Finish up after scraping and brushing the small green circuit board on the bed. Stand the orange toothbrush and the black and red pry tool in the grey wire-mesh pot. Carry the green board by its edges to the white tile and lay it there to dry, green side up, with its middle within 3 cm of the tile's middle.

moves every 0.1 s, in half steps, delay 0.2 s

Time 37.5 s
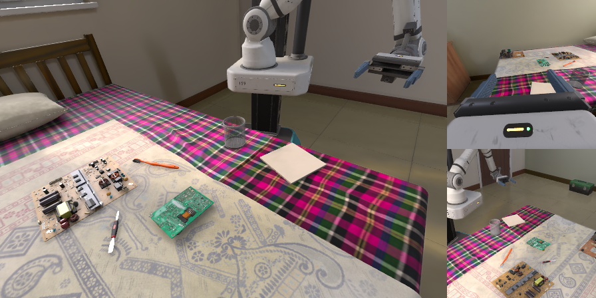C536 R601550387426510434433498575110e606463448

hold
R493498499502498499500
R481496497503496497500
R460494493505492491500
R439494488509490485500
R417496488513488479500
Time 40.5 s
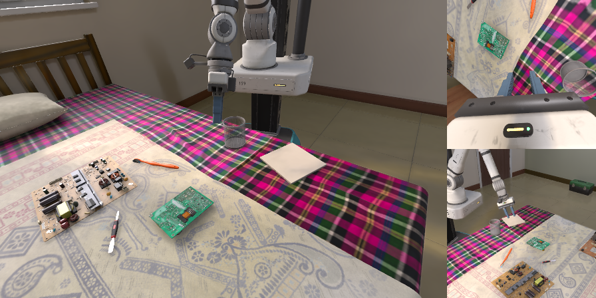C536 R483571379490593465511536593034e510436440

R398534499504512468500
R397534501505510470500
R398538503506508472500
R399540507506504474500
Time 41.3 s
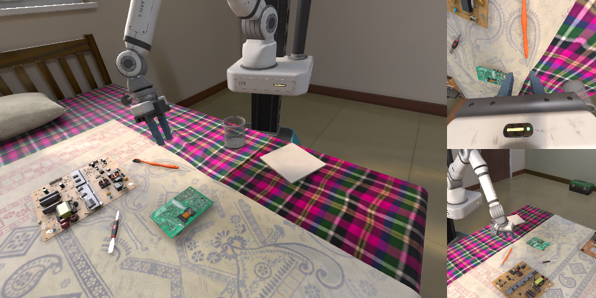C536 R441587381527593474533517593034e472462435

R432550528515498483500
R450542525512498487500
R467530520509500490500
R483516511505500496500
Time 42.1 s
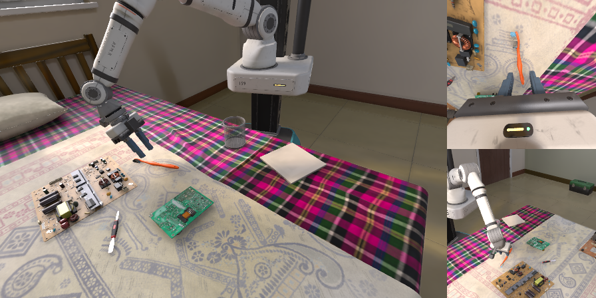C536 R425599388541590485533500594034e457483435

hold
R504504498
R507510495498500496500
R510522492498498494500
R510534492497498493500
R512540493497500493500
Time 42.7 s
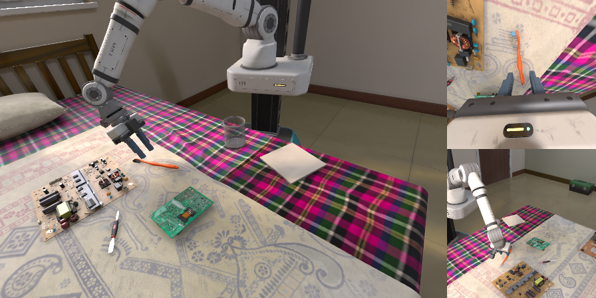C536 R426601388542590485533500594034e456485434

R508538494498500494474
R506528498497500497500
R502518499
R500508500
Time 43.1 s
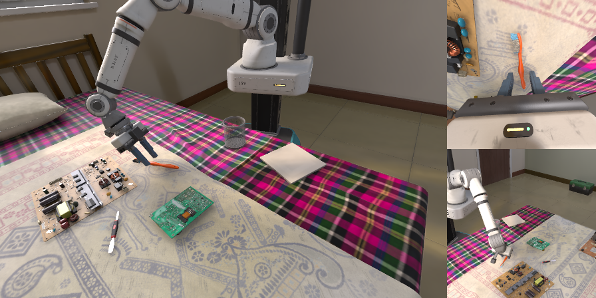C536 R427609386546587484532501595034e455492432

hold
R500500500
hold
R500500500500500500495
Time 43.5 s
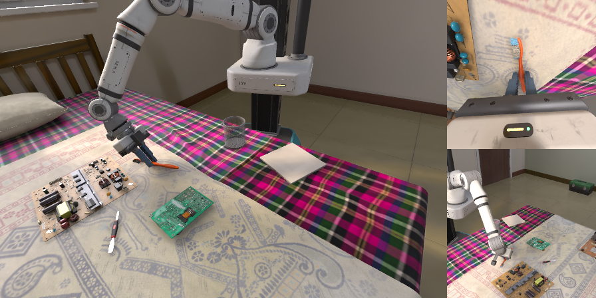C536 R427610386546587483532501595012e454493432

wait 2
R500492500
R502482499498502501500
R504466498495506504500
R508452499490510508500
R514436498484514513500
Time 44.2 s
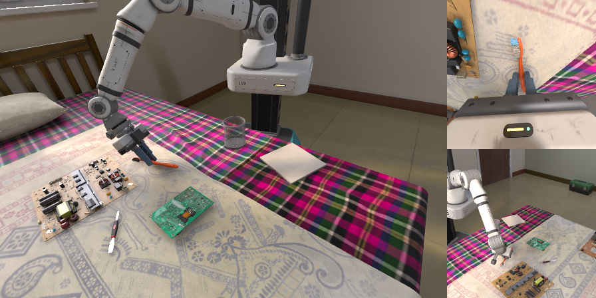C536 R428607386545587481534503594012e455489433

R522428502482518518500
R530424505484520524500
R536426509485520528500
R543428515491520530500
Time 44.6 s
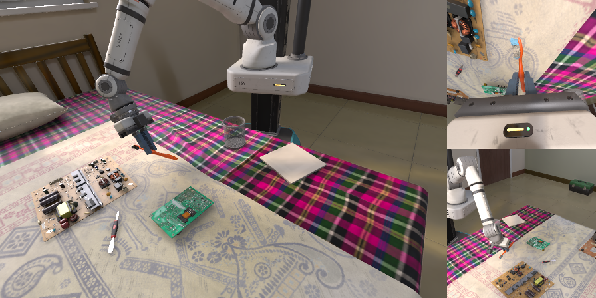C536 R432593386530589466544519588012e463469439

R547432520494518533500
R554436521499516535500
R557440524504514535500
R561446527508510536500
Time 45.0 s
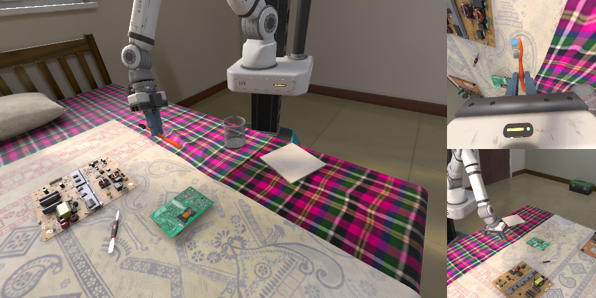C536 R443578390501591459548535580012e479448444

R562450531513506536500
R565456532516502534500
R564458530515500533500
R567464531517498532500
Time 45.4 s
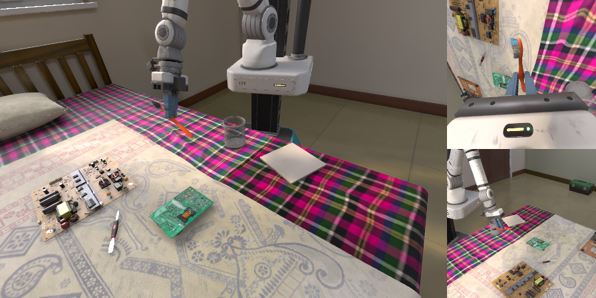C536 R454568395479592466543540581012e499435449

R569468532521498530500
R571472536527496528500
R570476534528492527500
R567480533530490525500
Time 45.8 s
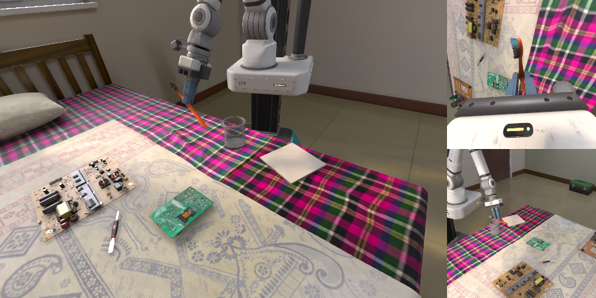C536 R468561402459589479533536587012e515428454

R565486532529490523500
R562494531532490519500
R557498528534490519500
R549504525532492515500
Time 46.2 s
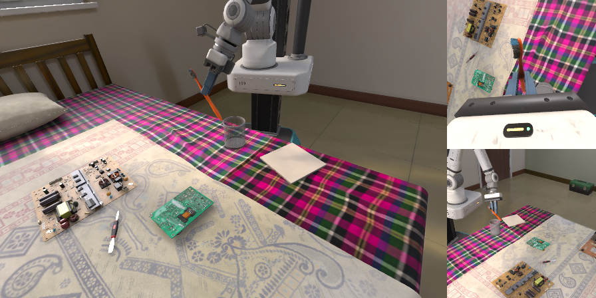C536 R482558408446584493522522595012e525427454

R540508523527494513500
R528508515519496509500
R516506508513496505500
R506504504507498501500
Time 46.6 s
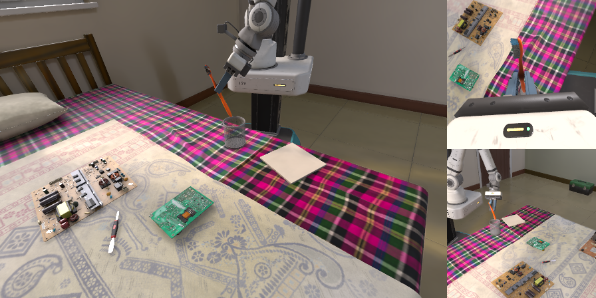C536 R491559413438578506516505599012e531429447

hold
hold
hold
R502508499501500502500
R504518498502500504500
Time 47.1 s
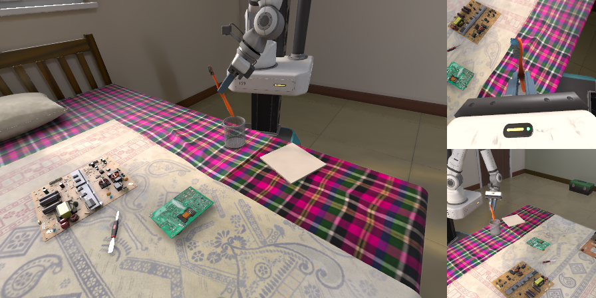C536 R492560414437577508515502599012e531429446

R507534497502500506500
R509548496504500505500
R514564497
R516574496
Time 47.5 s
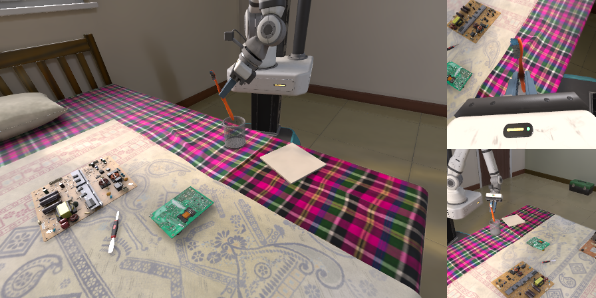C536 R493568413435575510515500599012e532434436

R514574498
R514568498
R511554500
R509542501497500499500
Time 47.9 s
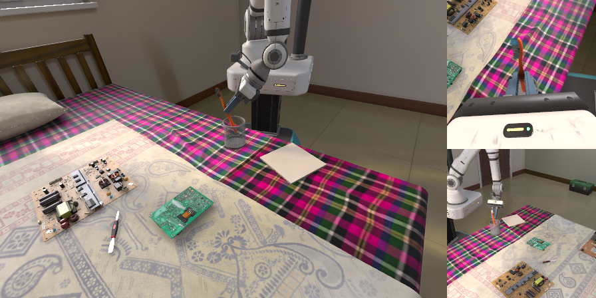C536 R496581412434575510515500599012e534445421

R505526502
R504512500500500500512
R502504499500500500500
hold
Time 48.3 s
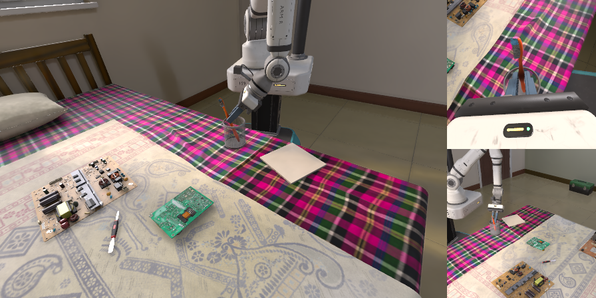C536 R497587412435575510515500599012e536451415

hold
hold
hold
hold
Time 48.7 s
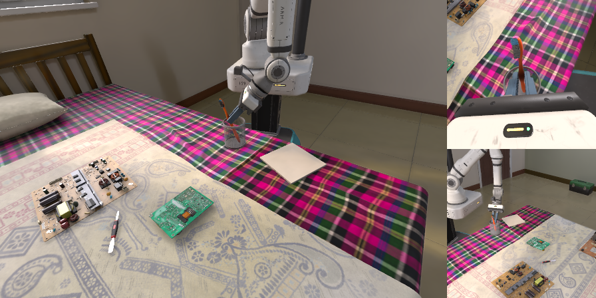C536 R497588412435575509515501599021e536451415

hold
hold
R504492500
R510484498496498500500
R515472494491496499500
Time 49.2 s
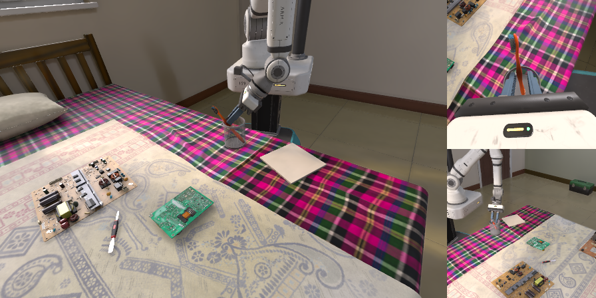C536 R497588412435575510515501599024e536451415

R515462489488494496500
R508460484484500493500
R498464479479506491500
R484474472476514488500
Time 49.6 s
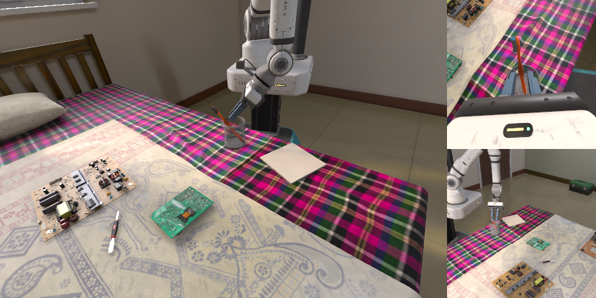C536 R500581411436577503512507599024e537443423

R473482470475520486500
R465490467474524485500
R461494464473524483500
R456496462473524483500
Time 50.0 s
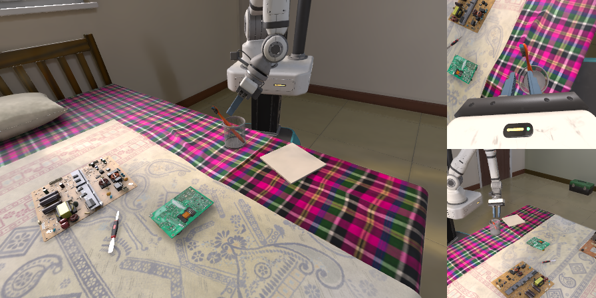C536 R496576405442582496524522595024e530438430

R455498460473524483500
R455500458473524483500
R451500455475524482500
R449500454475522482500
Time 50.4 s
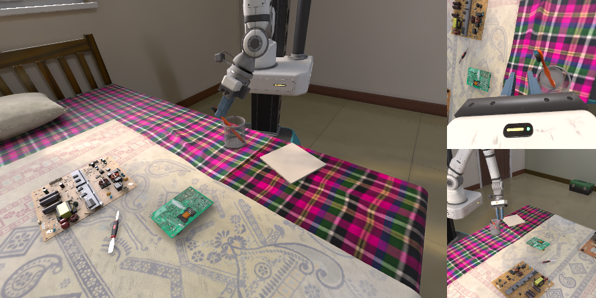C536 R487576397452587489543534583024e521437433

R445502451475522480503
R445504449475522480500
R441504446475522480500
R440506444474520478500
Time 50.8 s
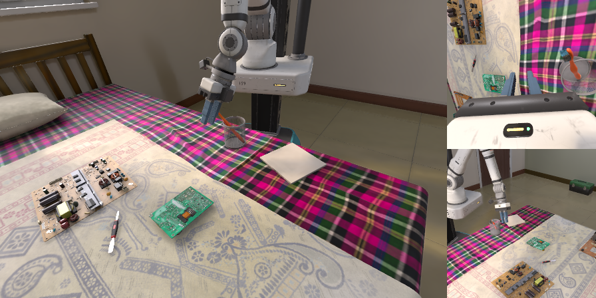C536 R477576388462590481561541568025e512439434

R437508441476520478500
R432510439477520475500
R430510434477518475500
R424510432476516473500
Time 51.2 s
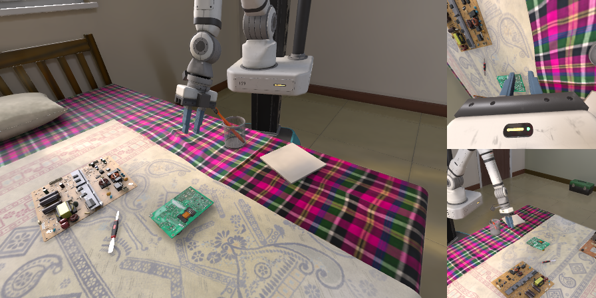C536 R462578375474591468578539549027e501444432

R423512428478516472500
R418516428480514472500
R418520428482512471500
R416524426482510473500
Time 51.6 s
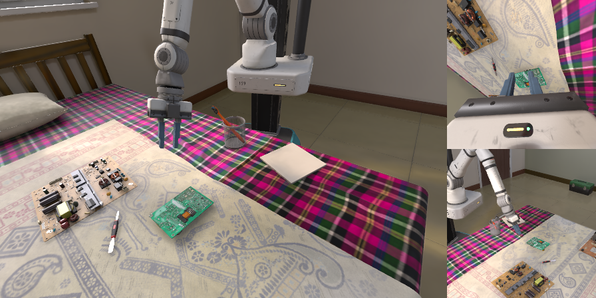C536 R448581363485590458588531535027e488454428

R418528426485508474500
R418534428488506475500
R423538432490504476500
R433542443494502479500
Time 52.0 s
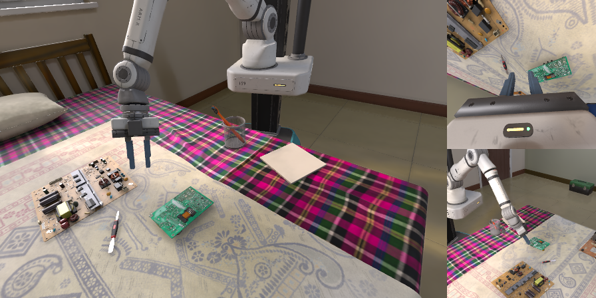C536 R432586348500586449595516526027e474471424

R446542453495500483500
R463534468497500488500
R477522481
R491508493499500498500
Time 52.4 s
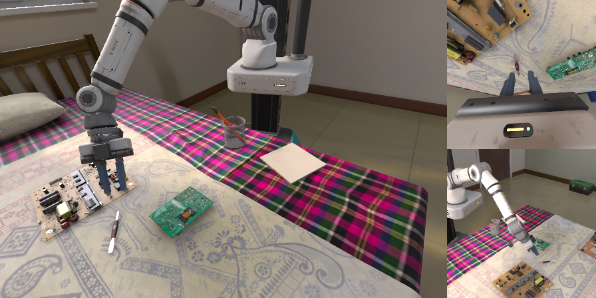C536 R418595337512583446597503525027e465492420

R497502499
hold
hold
R501508493
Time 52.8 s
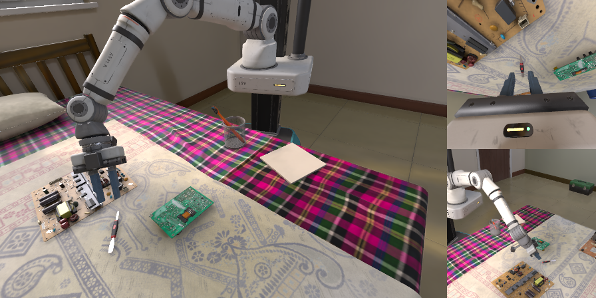C536 R417597336513583446597501525027e464495420

R504518488498500501500
R506534482
R506542482
R505548485
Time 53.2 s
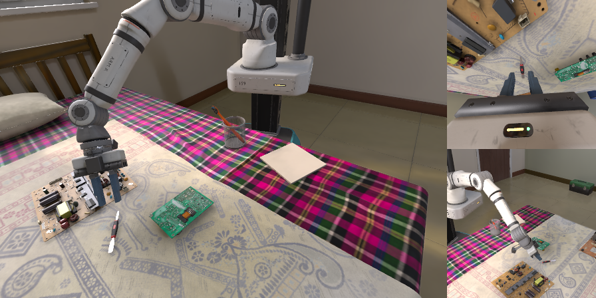C536 R417600334513583445597502525027e464498419

R504544490500500500472
R502530495
R499516498
R498506501
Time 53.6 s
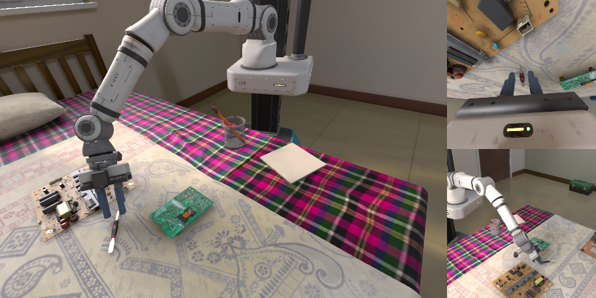C536 R418609331513583445597501525027e464506417

hold
hold
hold
hold
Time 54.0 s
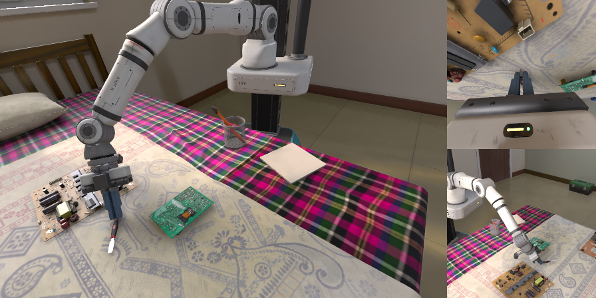C536 R418610331513582445597502525004e464507417

hold
R503492501
R503482503
R507460506498500505500
R513440512496500512500
R524420522497498519500
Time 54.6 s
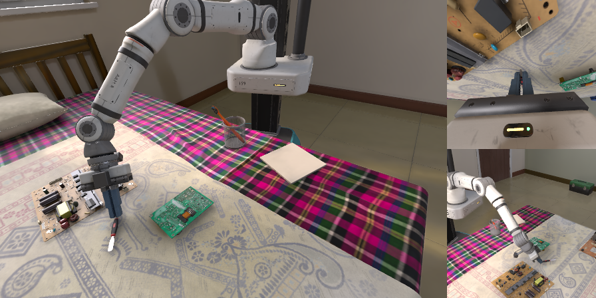C536 R418606332512582445597503525004e464503417

R536414535499498524500
R548416548502496527500
R556422557506496530500
R559432565508494531500
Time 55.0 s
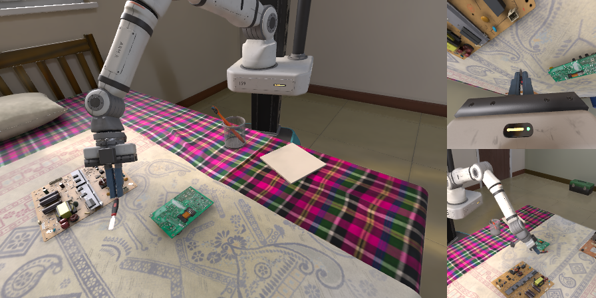C536 R425590339499583444595519526004e472478421

R562438567512494534500
R565444569515492533500
R566450570520490533500
R566456570521488530500
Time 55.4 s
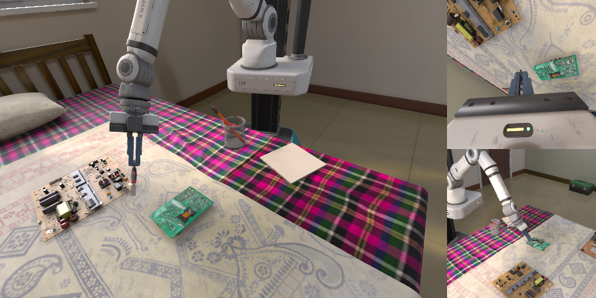C536 R438577352482584450587538532004e486456427

R565460569521488530500
R562466567523488530500
R562472567526486526500
R561476566530486525500
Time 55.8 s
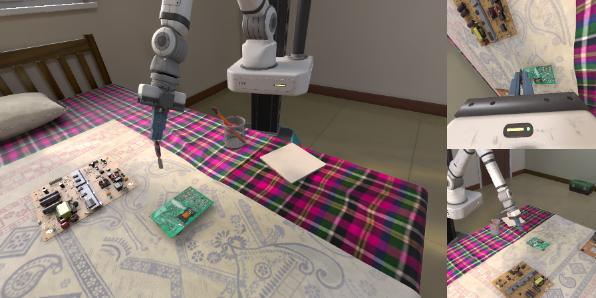C536 R451568366467586460574550545004e500442435

R559476565529486523500
R558478563528484521500
R557480561530484520500
R556482557531482518500
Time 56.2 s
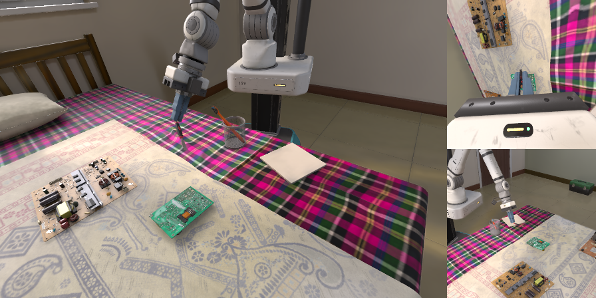C536 R463563379456586473560550562004e511435441

R555484555531482518500
R551486557530482516500
R551488555532482515500
R550492553533482512500
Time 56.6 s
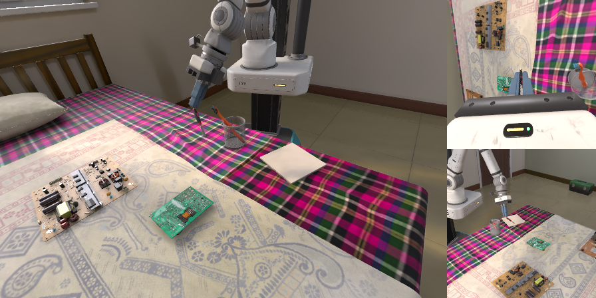C536 R474559391448584486545541579004e520431445

R549494551532482511500
R546496550532484511500
R543498547532484511500
R542502545533482508500
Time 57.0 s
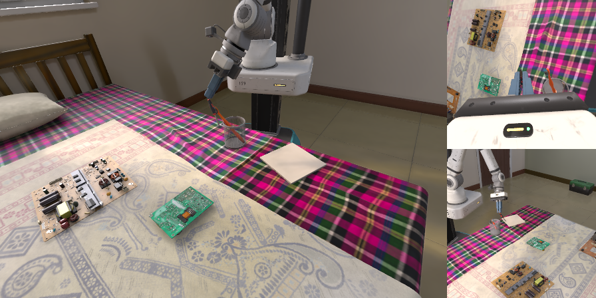C536 R484558402442581498532525591004e527429447

R539504542533484508500
R533506538531486507500
R527508530528488506500
R517508521520492502500
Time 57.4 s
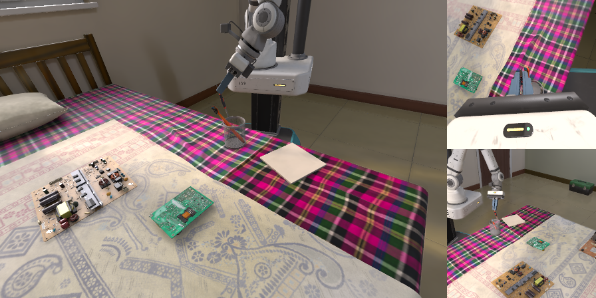C536 R493559411437577509520504598004e532430445

R512506513512494502500
hold
R501500502503500501500
hold
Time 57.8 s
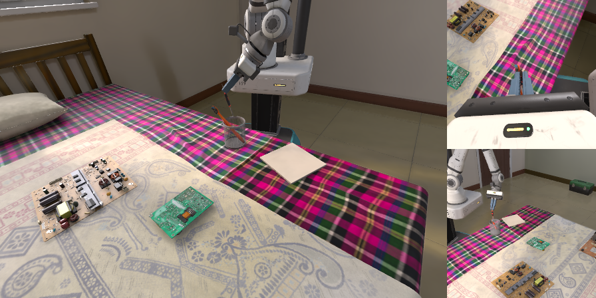C536 R496560414435574514515495599004e534431442

R500500500
hold
R502508499
R503518501
R506534500501498502500
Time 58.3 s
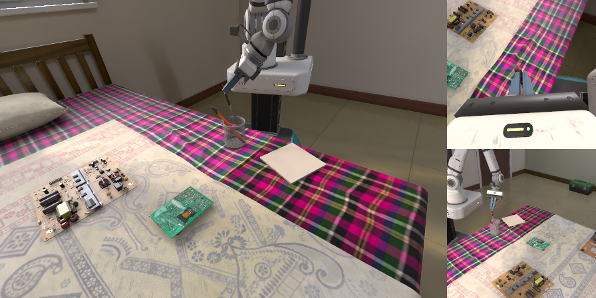C536 R496560414435574515516494599004e534431441

R509548501
R510564503501498502500
R510572504
R510572504
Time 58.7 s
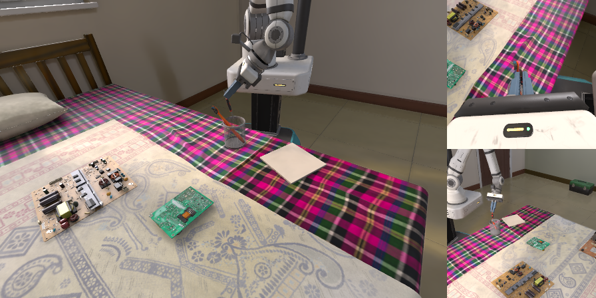C536 R497568414434573515515494599004e536438431

R510566504499500498500
R509554505
R506540504499502498500
R503524503
